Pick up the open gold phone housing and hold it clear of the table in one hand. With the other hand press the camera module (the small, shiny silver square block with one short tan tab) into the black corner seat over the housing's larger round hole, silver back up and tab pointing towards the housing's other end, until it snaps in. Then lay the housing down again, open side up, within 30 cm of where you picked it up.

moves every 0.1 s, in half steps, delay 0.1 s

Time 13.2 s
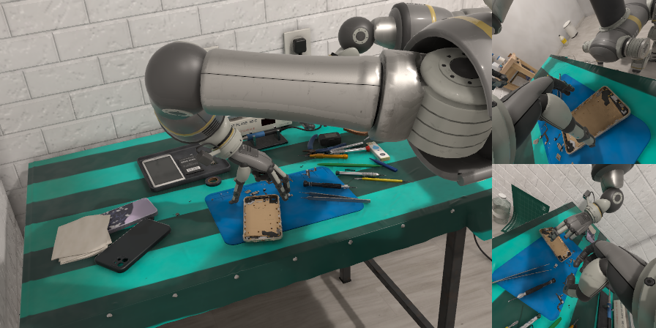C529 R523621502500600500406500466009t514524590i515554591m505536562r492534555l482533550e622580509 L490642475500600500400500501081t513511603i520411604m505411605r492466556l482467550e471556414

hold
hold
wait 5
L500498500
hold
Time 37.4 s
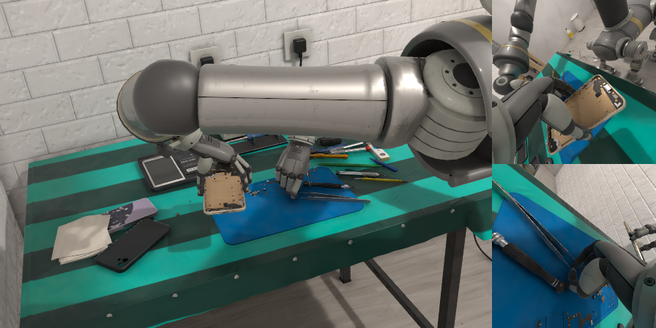C529 R509657497483598506469500405000t514534590i515552591m505536562r492534555l482533550e587595484 L473631468500600501401500490072t512504604i520419605m506418605r492464547l482465542e469557400

Rt500500499i500497499m500500499r500500499l501500499
Rt501501498i501496498m500500497r500500497l501500498
hold
Rt501503499m500500497l500500498
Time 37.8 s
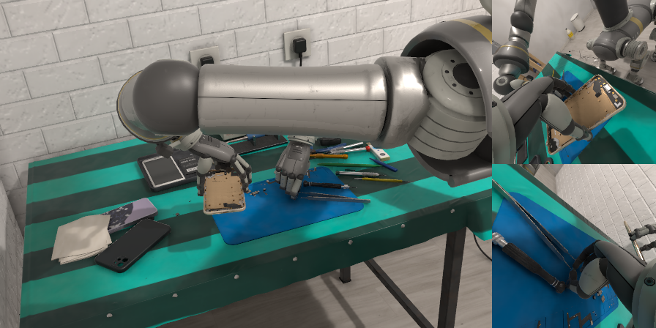C529 R508657497483598506469500405000t515532589i516550590m505536560r492534553l482533548e587595484 L473631468500600501401500490072t512504604i520419605m506418605r492464547l482465542e469557400

Rm500500497r500500498l500500498
Ri500498500r500500498
Rm500500497r500500498l501500498
Rr500500498
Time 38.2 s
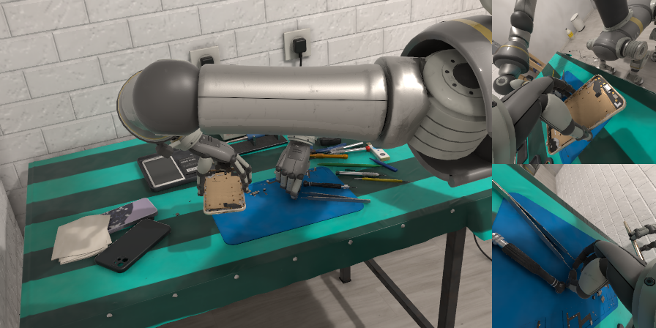C529 R508657497483598506469500405000t515533590i515550591m505536556r492533550l483533546e587595484 L473631468500600501401500490072t512504604i520419605m506418605r492464547l482465542e469557400

hold
R501500502t500503499i500497499m500501499r500501498l500501499
R501496502499500498500 Lt503470500i498519501m500511500
R498492501
R497488500
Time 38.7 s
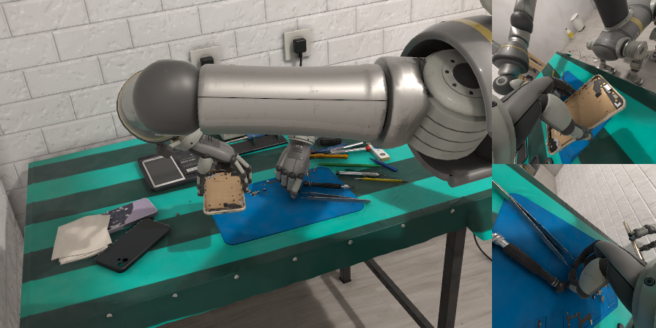C529 R509657497484599505469500405000t515533590i515550591m505537555r492534549l482534545e586594484 L473631468500600501401500490072t512504604i520419605m506418605r492464547l482465542e469557400

R498484501
R500482503
R500488500
hold
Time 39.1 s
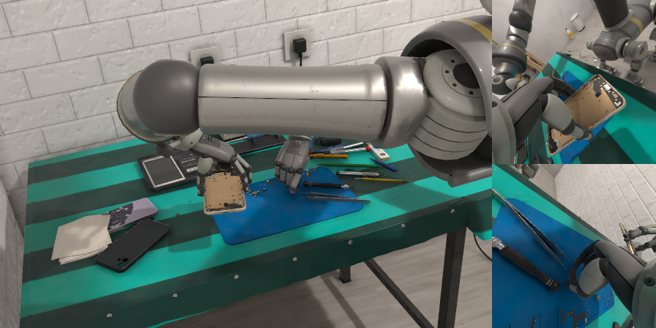C529 R508653497484599505469500405000t515533590i515550591m505537555r492534549l482534545e588593485 L473631468500600501401500490072t513504605i519419605m506418605r492464547l482465542e469557400

hold
hold
hold
hold
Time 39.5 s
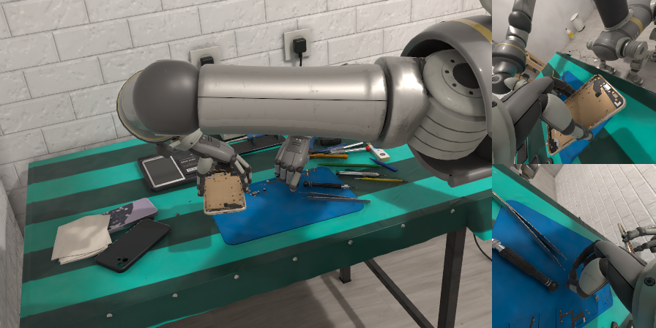C529 R508653497484599505469500405000t515533590i515550591m505537555r492534549l482534545e588594485 L473631468500600501401500490072t513504605i519419605m506418605r492464547l482465542e469557400

R499500498
hold
hold
hold
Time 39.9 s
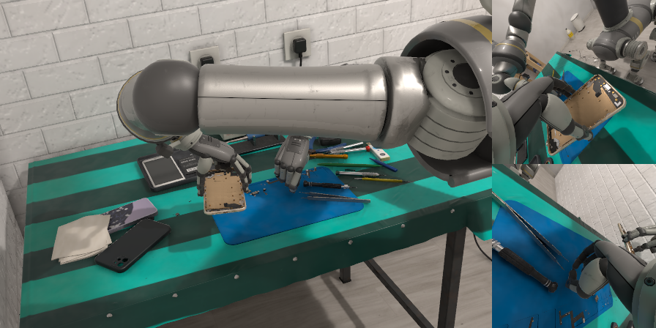C529 R508653497484599505469500405000t515533590i515550591m505537555r492534549l482534545e588594485 L473631468500600501401500490072t513504605i519419605m506418605r492464547l482465542e469557400

R499496496501516502500e536506534
R500492493500536503500 Lt501470500i499519501
R505492489497550502500
R502492486498556504500
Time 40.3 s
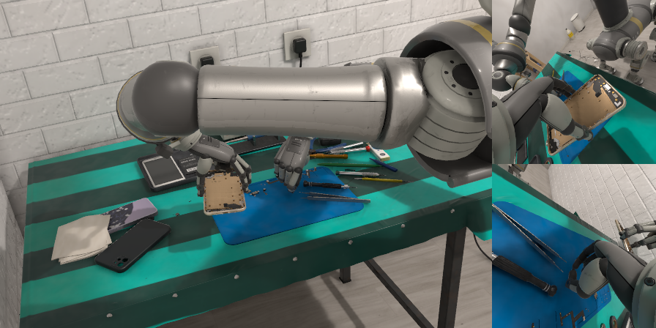C529 R508652496484598509449499414000t515533590i515550591m505537555r492534549l482534545e598596494 L473631468500600501401500490072t512504605i520419605m506418605r492464547l482465542e469557400

R503492483498558504500
R504494485496558505500e550492533
R501494484495558503500
R501496484495560503500
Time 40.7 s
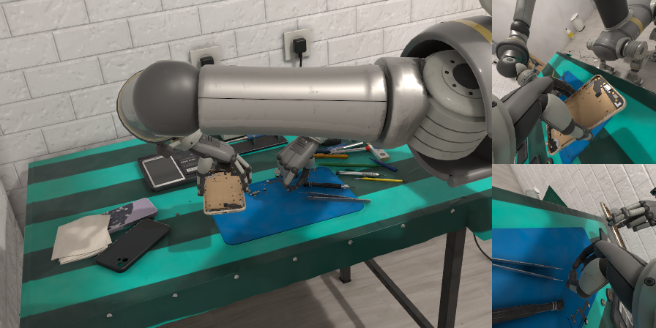C529 R509651493486598513421497439000t515533590i515550591m505537555r492534549l482534545e609595501 L473631468500600501401500490072t512504605i520419605m506418605r492464547l482465542e469557400

R501498484495560503500
R503498483494560502500
R501498484494560502500
R500498486493560505500
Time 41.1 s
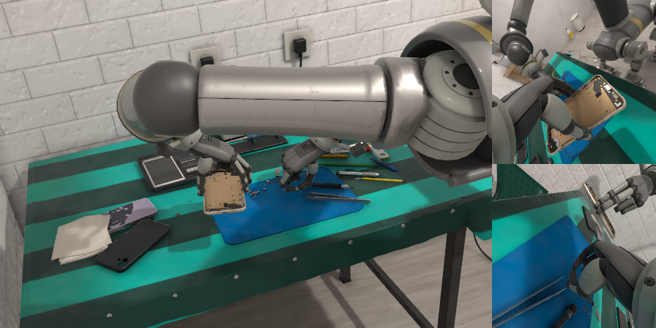C529 R510650489491598515402493483000t515533590i515550591m505537555r492534549l482534545e612594502 L473631468500600501401500490072t512504605i520419605m506418605r492464547l482465542e469557400

R500500486493560505500
R501500487494560502500
R501500484494560502500
R502502486494560502500
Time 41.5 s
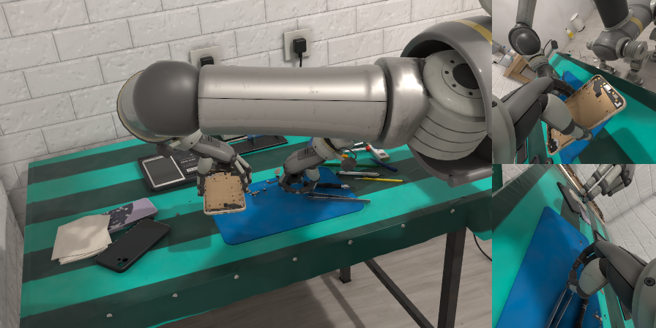C529 R510650486495599514404491527000t515533590i515550591m505537555r492534549l482534545e611603498 L473631468500600501401500490072t512504605i520419605m506418605r492464547l482465542e469557400

R501502484492558503500e474528470
R501504487492558503500e469522470
R501504487494558502500e466522465
R501508487491558501500e465524461
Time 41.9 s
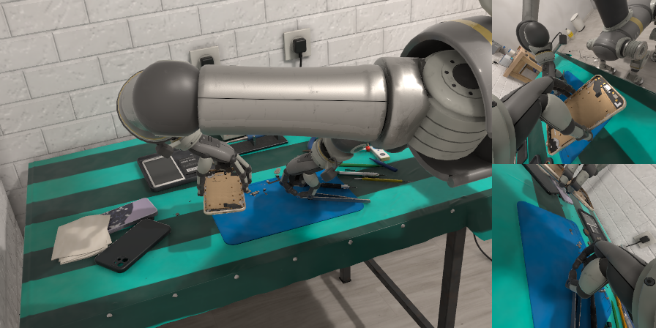C529 R510651484498599510421492561000t515533590i515550591m505537555r492534549l482534545e605609491 L473631468500600501401500490072t512504605i520419605m506418605r492464547l482465542e469558400

R501508487491558501500e464520459
R502510489491558501500e464518459
R502510489491552501500
R501512492493546500500
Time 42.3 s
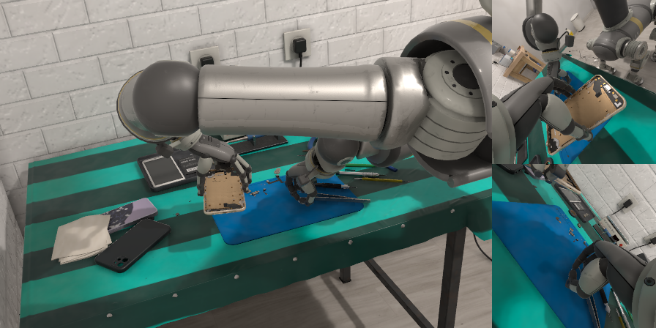C529 R511653481499600504453496588000t515533590i515550591m505537555r492534549l482534545e598613482 L473631468500600501401500490072t512504605i520419605m506418605r492464547l482465542e469558400

R503516493494536499500
R501520494496524501500
R500518497498512501500
R500512500500504500500r500501500l500500499
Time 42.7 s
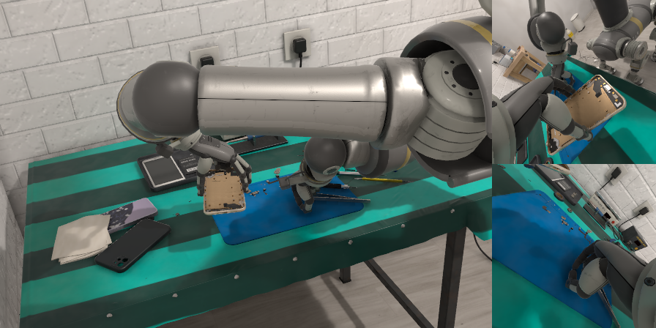C529 R511657479499600500475500597000t515533590i515550591m505537555r492534549l482534545e595615477 L473631468500600501401500490072t512504605i520419605m506418605r492464547l482465542e469558400

Rt500501500i500499500l500500499
Rt500499500i500501500r500499500l500500501
Rr500499500l500500501
Rt500498500i500502500
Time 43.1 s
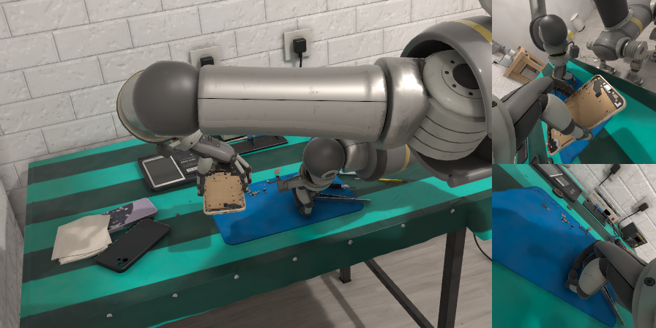C529 R511657479500600500476500597000t515532590i515550591m505537555r492534549l482534545e595615477 L473631468500600501401500490072t512504605i520419605m506418605r492464547l482465542e469558400

Rt500498500
Rt500494500i499504500m500500502r500500501l500500501
Rt500492500i499505500m500499505r500500503l501499503
Ri500503500m500499506r500499503
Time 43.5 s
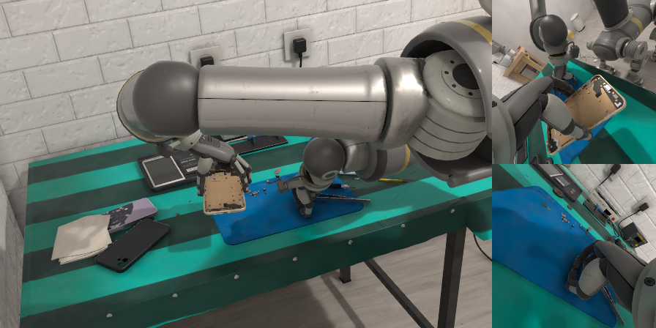C529 R511657479500600500476500597005t515529590i515554591m505537556r492534549l482534545e595616477 L473631468500600501401500490072t512504605i520419605m506418605r492464547l482465542e469558400

Ri500501500r500499503l500499503
R500498500m500500503r500500502
R500494500r500500502
R500486500l500500501
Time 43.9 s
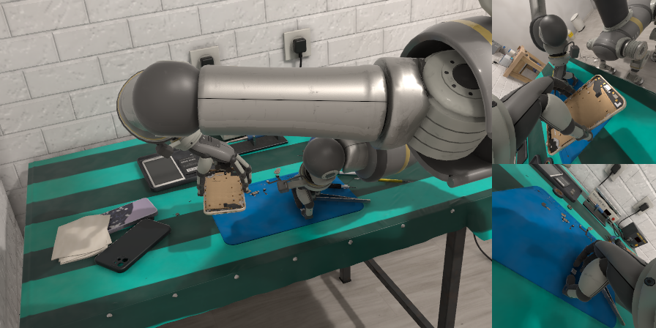C529 R511657479500600500476500597010t515523590i515556591m505536561r492533553l482533549e595615477 L473631468500600501401500490072t512504605i520419605m506418605r492464547l482465542e469558400

R500478500r500500502e495480513
R500472500e493468522
R500472500e494474519
R502476499500498500500e498486511 Lt503470500m499511500
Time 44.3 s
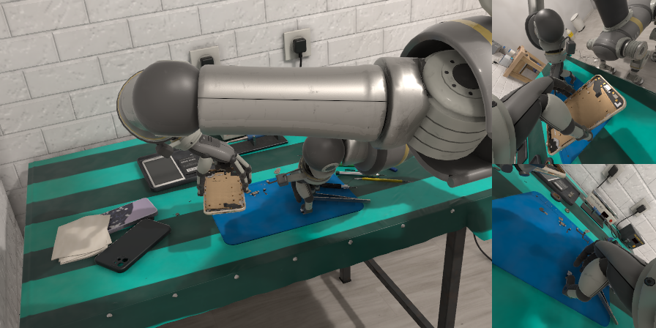C529 R511652479500600500476500597010t515523590i515556591m505536562r492533555l482533549e594611480 L473631468500600501401500490072t512504605i520419605m506418605r492464547l482465542e469557400

R500486500500482500500e510492518
R500494500500462500500
R500500500500440500500
R500500500500426500500
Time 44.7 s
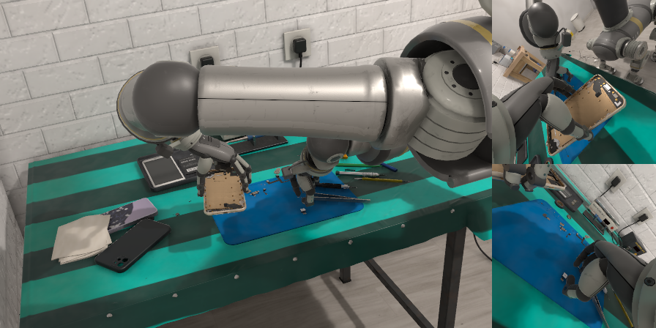C529 R511650479500600500458500591010t515523590i515556591m505536562r492533555l482533549e598609486 L473631468500600501401500490072t513504605i520419605m505418605r492464547l482465542e469558400

R500500500500418500500e549480549
R500500500500418500500
R500500500498418501500 Lt501470499
R500500500497418500500
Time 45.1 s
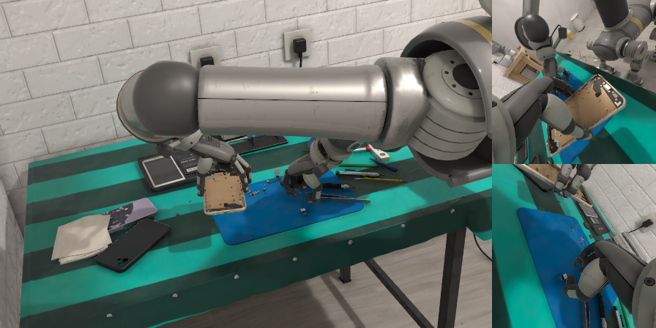C529 R511650479500600500414500551010t515523590i515556591m505536562r492533555l482533549e608605495 L473631468500600501401500490072t513504605i520419605m505418605r492464547l482465542e469558400

R501498502500416500500
R500500500501418502500
R500500500500432500500
R498498501500450500500
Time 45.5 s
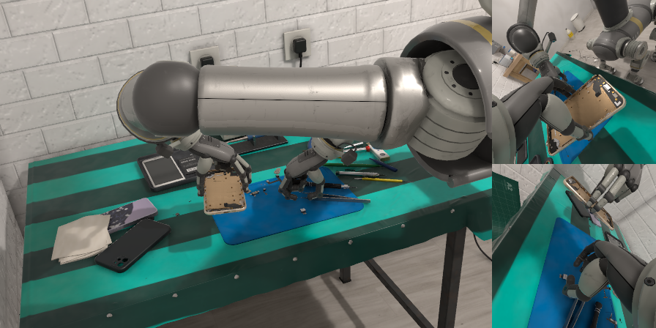C529 R511650479500600500401500490010t515523590i515556591m505536562r492533555l482533549e610599499 L473631468500600501401500490072t513503604i520419605m505418605r492464547l482465542e469558400

R496496508500472500500
R495492513 Lt500471499i499520500
R497494510500498500500
R500498503
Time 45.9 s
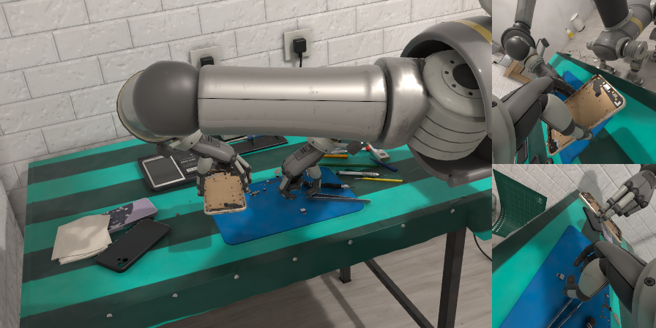C529 R510648481500600500403500477010t515523590i515556591m505536562r492533555l482533549e610598500 L473631468500600501401500490072t512504604i520419605m505418606r492464547l482465542e469558400

hold
hold
hold
hold
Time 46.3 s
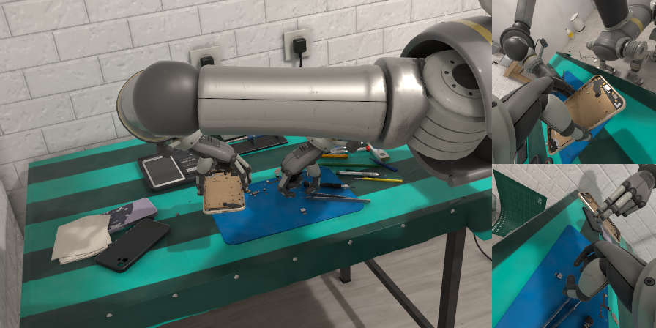C529 R510648481500600500403500477010t515523590i515556591m505536562r492533555l482533549e610598500 L473631468500600501401500490072t511504604i520420605m505418606r492464547l482465542e469558400

hold
R500512497500498500500t500501500
R503524493500494500500t500502500i500498500m500500499r500501499l501500499
R503530493500492500500t500501500i500499500m500500501r500501500l501500501
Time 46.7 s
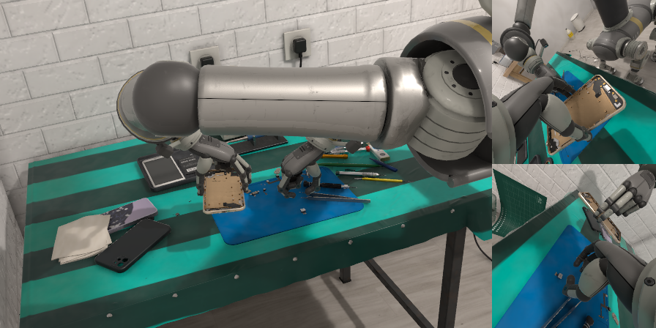C529 R511650481500600500403500476010t515524590i515556591m505536562r492533555l482533549e610599499 L473631468500600501401500490072t511504604i520420605m505418606r492464547l482465542e469558400

R502526496500494500500t500502500i500498500m500500499r500501499l501500500 Lt503470500i499518501
R500524497t500500501i500500501m500500501r500500501l500500501
R502522499t500501500i500498500m500501500r499500500
R501514502t500499500i500501500m500500501r500500501
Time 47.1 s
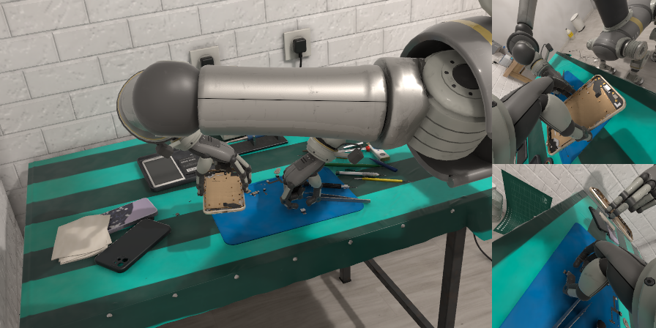C529 R511656480500600500404500473008t515525591i515554592m505536562r492534555l482533550e609602498 L473631468500600501401500490072t512504604i520419605m505418606r492464547l482465542e469558400

R501508502i500500499
Ri500501500
R499502498
Rt500502500i500499500
